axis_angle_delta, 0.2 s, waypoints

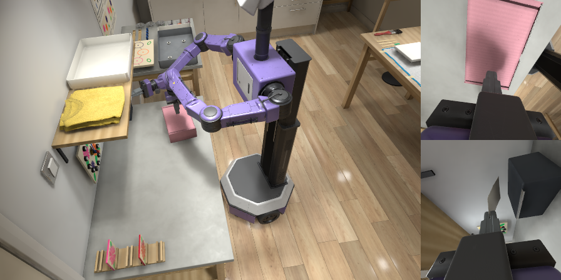R 684 -351 137, 96 28 0, 0 0 -100, 0. L 464 -107 148, 3 0 -100, -100 1 -3, 0. Base. Camera 563 1034 1150, -15 -65 -74, -96 29 -6

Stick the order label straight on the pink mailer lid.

right position: -3.5 2.1 1.0; rotation: -0.11 0.06 0.99 12.6; gripper: 0.0
left position: -0.1 0.1 0.0; rotation: -0.28 -0.59 0.76 0.3
base: 0.0 0.0 0.0
